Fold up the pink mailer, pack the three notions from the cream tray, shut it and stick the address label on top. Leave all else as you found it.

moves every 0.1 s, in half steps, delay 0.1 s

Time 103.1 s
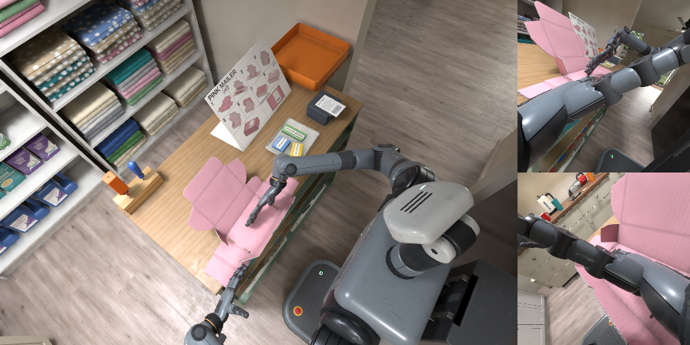C562 R499760342528548417407534488096t624502532i533642597m506653602r478642600e598726386 L482769279583554514512508401096t624499532i533357596m506347601r478356597e510730197

L502494554
L502494554
Rr500504495 L507496552m500499499
Rr499504494 L516500547
Rr499505494 L526504540m500498498
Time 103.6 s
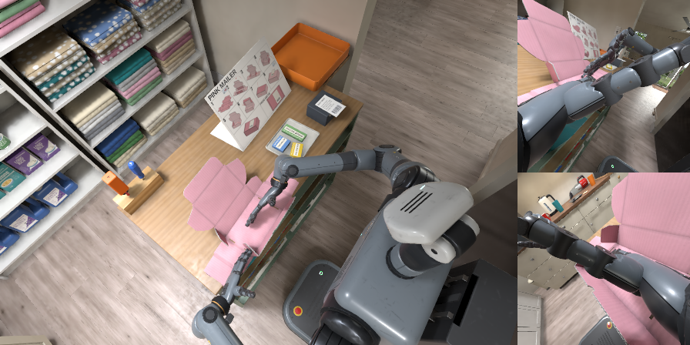C562 R499761342527549417406532488096t624502532i533642597m506653602r478642600e599726386 L485767292583554515513508401096t624499532i533357596m506347602r478356597e510733201

Rr499507491 L531508534
Rr499507492 L520506520m500501500
L500504504m500501501
Rr499506494 L474498488m500501501
Rr499504495 L453496472502500501500i500501501
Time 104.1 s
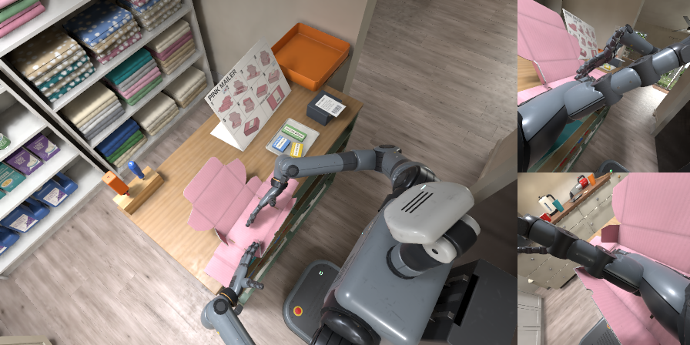C562 R500761342527549417406532488096t624502532i533642597m506653602r478642598e599726386 L491768297583554516513509401096t624499532i533357596m506347600r478356597e512734202

Rr499505495 L446500460503502503500i500500501
Rr499507491 L448504455505504509500m500501501
Rr499508490 L452508452506506511500
Rr499506492 L454512451509506515500i500499499
Rr500504495 L469518457516508527500i500498498
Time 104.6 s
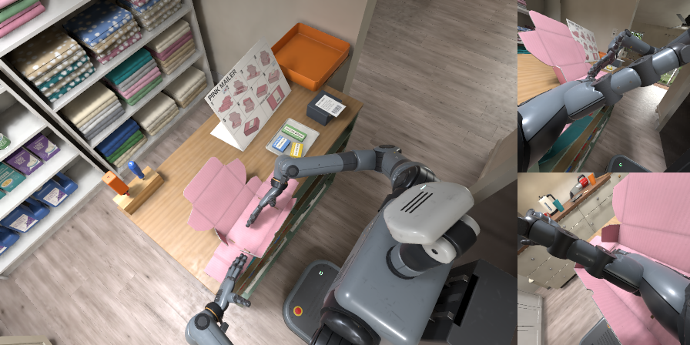C562 R500761341527549417406532488096t624502532i533642597m506653602r478644597e599726386 L478768285579560517510515402096t624499532i533357597m506348602r478356597e509732200

Rr500504495 L487528461524510539500i500498497
Rr500504495 L493530466529510544500
L492530468529510544500i500498497
L491536472528510545500i500497496
Rr500504495 L492542474527510547500
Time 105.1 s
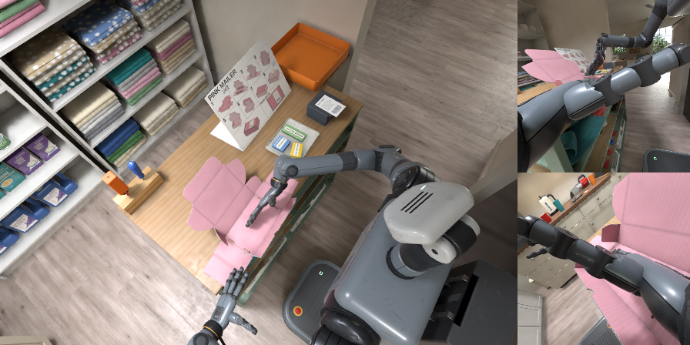C562 R499761342528549417406532488096t624502532i533642597m506653602r478644597e599726386 L475776275554579529492539408096t624499532i533357597m506348602r478356597e516731197

L493544477525508546500
L491544481524508548500
L490552489524506548500
L494566499524504544500
L500584520520498533500
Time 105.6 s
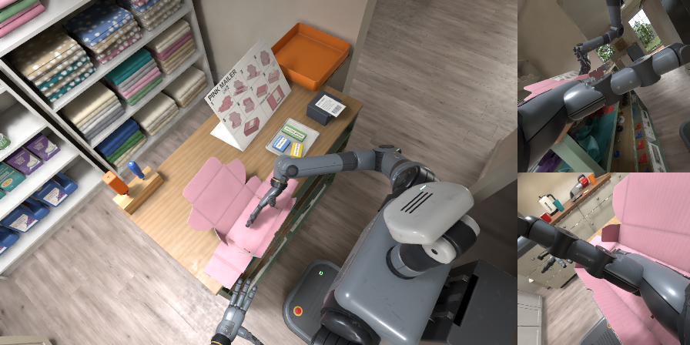C562 R499761342528549417406532488096t624502532i533642597m506653602r478644597e599726386 L473788271519585548466552422096t624499532i534355595m506348602r478356597e527733198

L504592535514492522500
L503562528507494510500
hold
hold
hold
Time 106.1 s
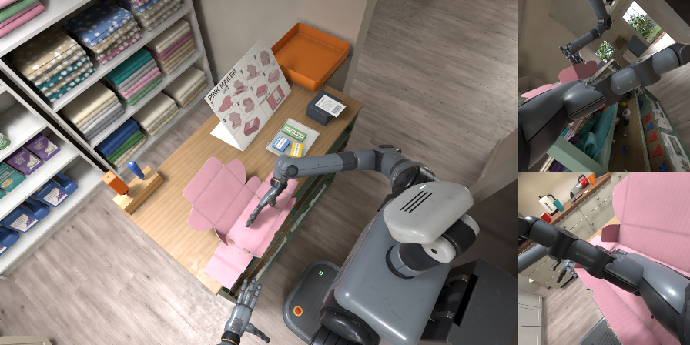C562 R499761342528549417406532488096t624502532i533642597m506653602r478644597e599726386 L474802276506582557461554426096t624499532i534355594m506348602r478356597e531738205

hold
Li500499499
L494504504
L491506505
L489504504
hold
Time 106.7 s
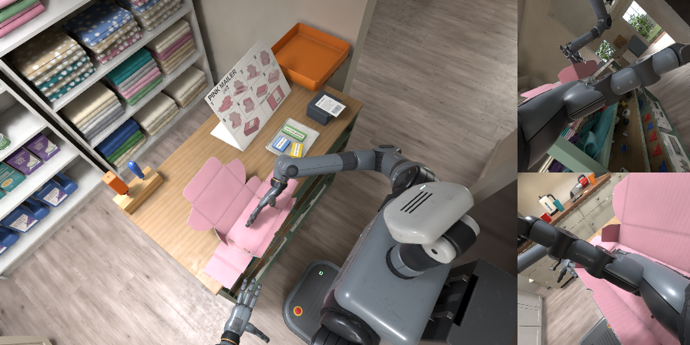C562 R499761342528549417406532488096t624502532i533642597m506653602r478644597e599726386 L473803276506582557461554426096t624499532i534355593m506348602r478356597e530738205

hold
hold
L476502513501498503500i500501501
L460500526502498505500
L454490530501502507500i500501501
L458480525501506512500i500502502
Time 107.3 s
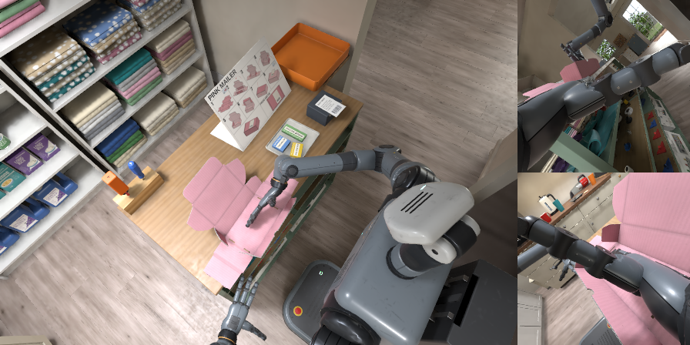C562 R500761341528549417406532488096t624502532i533642597m506653602r478644597e599726386 L469802278504582558460554426096t624499532i534355594m506348602r478356597e528739206

L463468518501512518500
L469460515501516522500
L468456516500518520500
L461456524498518519500r500500499
L448464532494518513500r500498497
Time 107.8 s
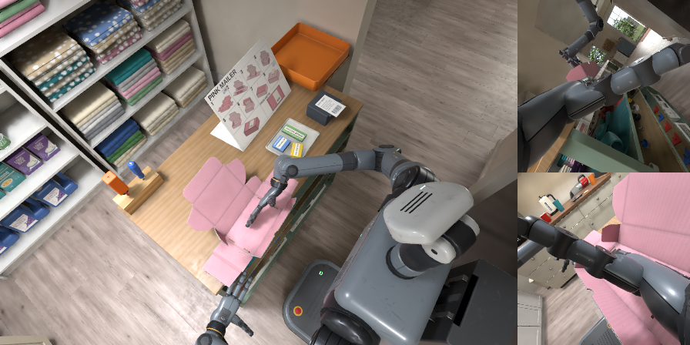C562 R499761341528549417406532488096t624502532i533642597m506653602r478645597e599726386 L461793283497581559444547432096t624499532i533357596m506348602r478357598e521739207

L446474537489514504500r500496494
L466482531487504490500r499494493
L491484520487494476500r499494493
L506486516485488469500r500498498
L508484517486488467500
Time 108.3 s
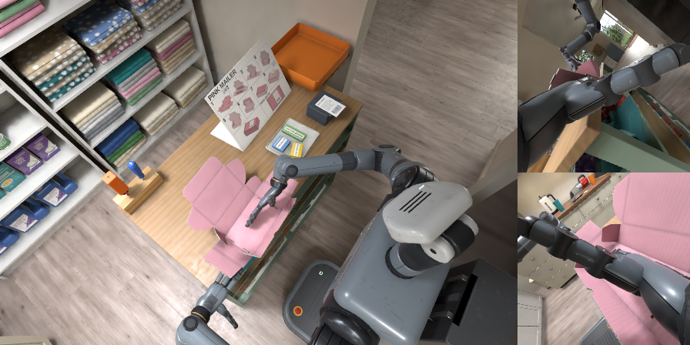C562 R499761342528549417406532488096t624502532i533642597m506653602r478645597e599726386 L453786290503586551439542433096t624499532i533357596m506348602r478354594e508738210

L509482519485488469500r500502503
Rr500504495 L511478525484488473500m500498498r500503504
L516476533485492484500m500496496r500502503
L521476540486496498500m500495494
L522482543485498504500m500493492
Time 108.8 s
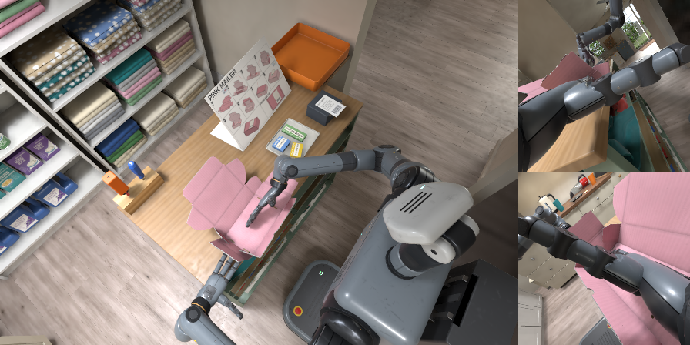C562 R499761341528549417406532488096t624502532i533642597m506653602r478645597e599726386 L458779296519591538457542420096t624499532i533357596m506349603r478356597e506738211

L520492542486500507500m500493491
L519498539489500506500m500493491
L518500537489500506500m500496495
L510502526m500496495
L500504511497502501500
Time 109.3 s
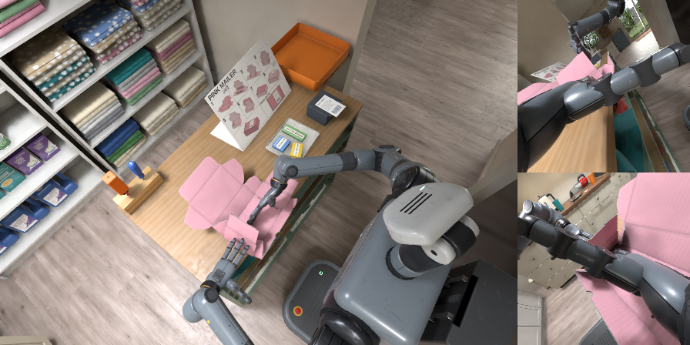C562 R499761341528549417406532488096t624502532i533642597m506653602r478645597e599726386 L464777303514595528456531416096t624499532i533357596m506344598r478356597e506738211

L485510489506502496500
L473512468512502492500m500496495
L462518452515502491500m500496494
L459520444517502492500m500498497
L455508440512500492500m500504505
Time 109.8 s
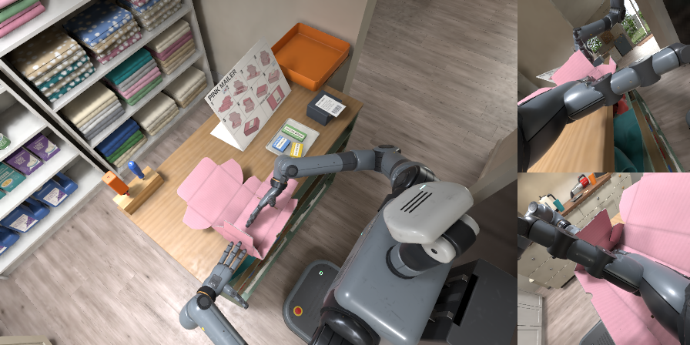C562 R499761341528549417406532487096t624502532i533642597m506653602r478645597e599726386 L459778297519591536457541420096t624499532i533357596m506339591r478356597e506737210

L453490435507500494500m500506508
L452468437499498497500m500506509
L456450441493494501500m500504506
L473430462485486504500
L489412482480480506500m500501501
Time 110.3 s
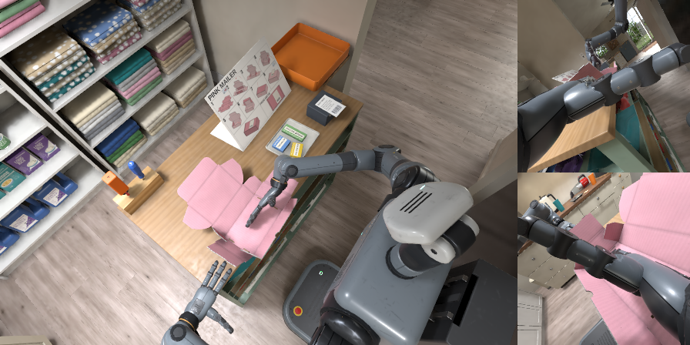C562 R499761341528549417406532487096t624502532i533642597m506653602r478645597e599726386 L449772281520590540459544420096t624499532i533357596m506345599r478356597e503733205

L495404496477476507500m500498498
L496402498477476507500
L497404501477476507500m500497496
L498412504478478505500m500500499
L498448504488486503500m500501502
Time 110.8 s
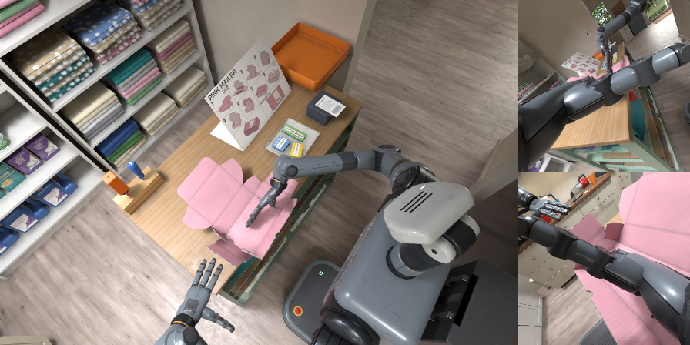C562 R499761341528549417406532487096t624502532i533642597m506653602r478645596e598726386 L448744277504598520477521405096t624499532i533357596m506345599r478356597e503724194

L494484504m500502503
hold
hold
Lm500499498
Lm500498497
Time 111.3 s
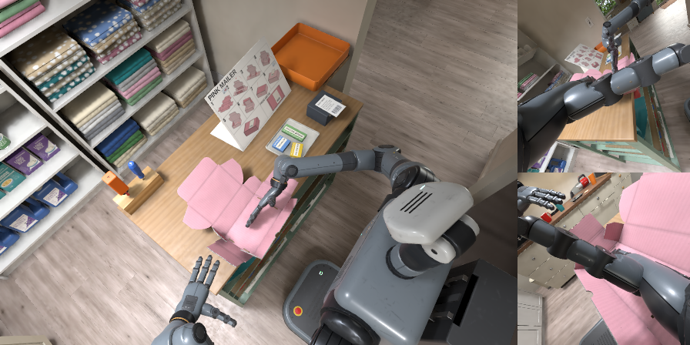C562 R499761341528549417406532487096t624502532i533642597m506653602r478645596e598726386 L448739277502598517481517403096t624499532i533357596m506347602r478356597e503723193

L494504504498500499500
L494506504m500496495
hold
L492504503
Lm500500499
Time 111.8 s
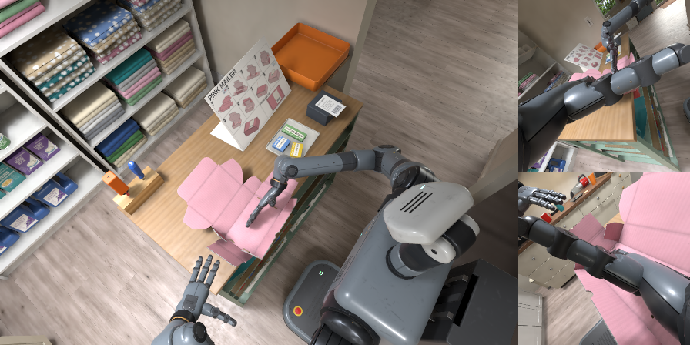C562 R499761341528549417406532487096t624502532i533642597m506653602r478645596e598726386 L448739277502599517481517403096t624499532i533357596m506345599r478356597e502723193

Lm500501501
Lt490511532i497523521m500543526r504536524
Lt469519560i496533526m500540525
Lt440519574i496531522m500538518r503531518
Lt413508560i498517509m500517504r501512504
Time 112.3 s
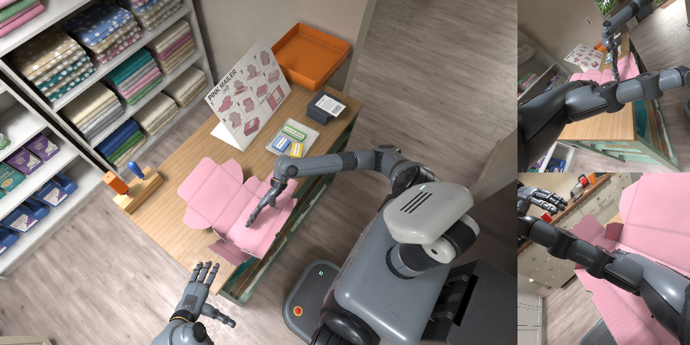C562 R499761341528549417406532487096t624502532i533642597m506653602r478645596e598726386 L448739277502599517481517403096t616508561i531374613m506375620r481381617e502723193

Lt425499534i499507503m500509502
Lm500505501
Lt482495503
Lt490498500
hold
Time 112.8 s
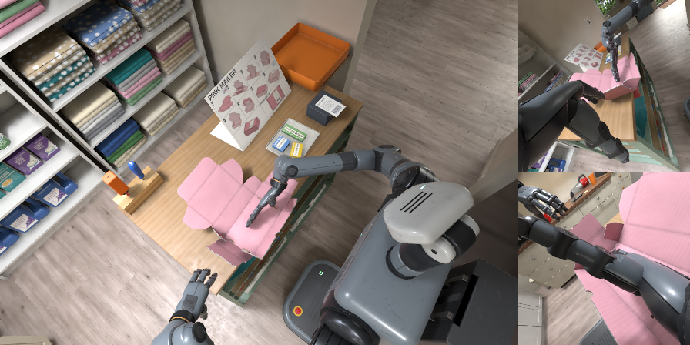C562 R499761341528549417406532487096t624502532i533642597m506653602r478645596e598726386 L448739277502599517481517403096t523513622i529395624m506393624r482393621e502723193

Lt495500500
hold
hold
hold
R498506505 L506498545499492497500t500496501i500504501m500504500r500504500
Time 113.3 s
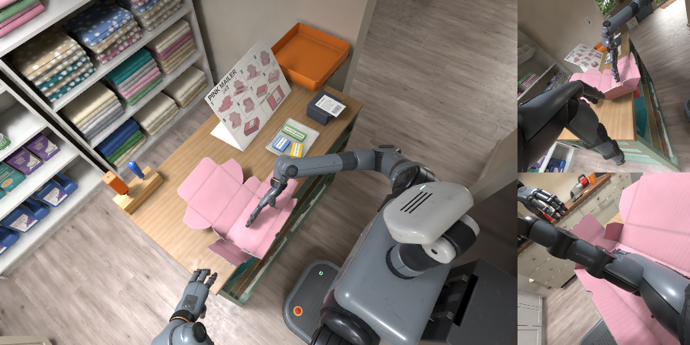C562 R499761341528549417406532487096t624502532i533642597m506653602r478645596e598726386 L448739277502599517481517403096t517513622i529395624m506393624r482393621e502723193

R500490509 L520494586498482495500t500491502i499510501m500510500r501510500
R509474533498496490500r500503495 L528490603498480495500t500489501i499511500m500512500r501512500
R526464555500492504500r500503495 L533486603499480497500t500487501i499509499m500512500r501512500
R545478571503488512500r500501498 L536484600499480497500t500488500i499508499m500512500r501512500
R554496579505486518500r500501499 L537486598499478497500t500487500i499511500m500512500r501512500
